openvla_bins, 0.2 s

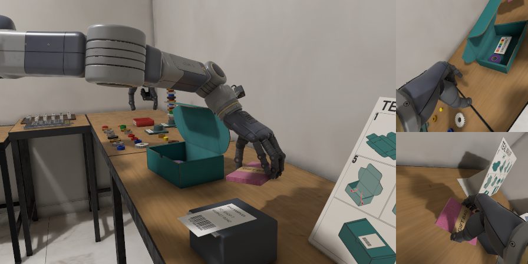R 138 84 779, 7 98 19, 81 6 -58, 81, tips 15 -1 124, 21 94 125, 4 95 125, -13 94 122, -27 90 109. L -195 -92 1229, 3 98 19, -100 2 5, 42, tips 15 -8 124, 15 -85 125, 6 -43 74, -10 -40 66, -21 -39 60. Base. Camera 1095, -3 -98 -20

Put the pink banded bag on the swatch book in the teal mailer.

96 118 151 127 93 115 173 128 128 128 128 128 128 128 128 128 128 128 128 128 128 128 128 128 128 128 128 128 111 128 128 128 128 128 128 128 128 128 128 128 128 128 128 128 128 128 128
